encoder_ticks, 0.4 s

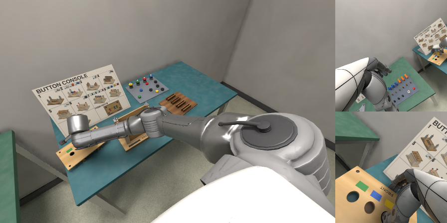R joints 56 10 -70 62 24 -55 62, 740 63 833, 0 0 -100, 98 21 0, 62, tips 12 12 134, 25 90 135, 6 91 135, -11 91 131. L joints -13 88 69 123 102 -105 31, 367 531 1380, 0 0 -100, -100 0 0, 104, tips 9 10 133, 25 -112 135, 7 -113 135, -11 -113 131. Torso joints 814. Base. Head -38 47. Camera 117 -46 1512, 53 -42 -73, -62 -79 0
2681,2164,1252,2750,2320,1418,2759,62,12,12,134,25,90,135,6,91,135,-11,91,131,1897,3048,2832,3450,3208,852,2396,104,9,10,133,25,-112,135,7,-113,135,-11,-113,131,814,0,0,2048,1615,2583

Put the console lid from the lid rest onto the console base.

2681,2164,1252,2751,2319,1417,2759,41,13,20,133,25,81,135,6,84,135,-11,83,131,1897,3048,2832,3450,3209,852,2396,104,9,10,133,25,-112,135,7,-113,135,-11,-113,131,814,0,0,2048,1616,2583
